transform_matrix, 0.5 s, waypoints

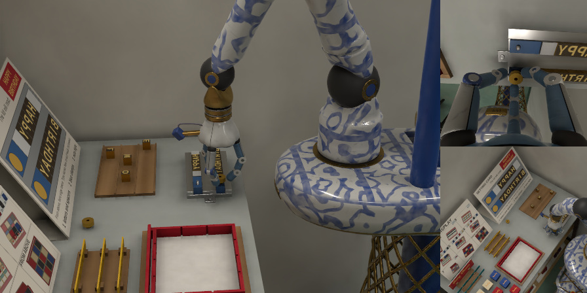R 354 -6 50, 0 0 -100, -47 -88 0, 28, tips 0 -20 146, 19 12 147, -19 13 146. Base. Camera 455 1406 851, -7 -89 -46, -100 8 -2
matrix: 0.884 -0.468 -0.003 0.354 -0.468 -0.884 0.001 -0.006 -0.003 0.001 -1.000 0.050; gripper: 0.028; thumb: 0.000 -0.020 0.146; index: 0.019 0.012 0.147; middle: -0.019 0.013 0.146
base: 0.000 0.000 0.000

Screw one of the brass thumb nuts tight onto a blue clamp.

matrix: 0.858 0.513 -0.005 0.353 0.513 -0.858 0.002 -0.007 -0.004 -0.005 -1.000 0.050; gripper: 0.030; thumb: 0.000 -0.023 0.147; index: 0.020 0.012 0.147; middle: -0.020 0.012 0.146
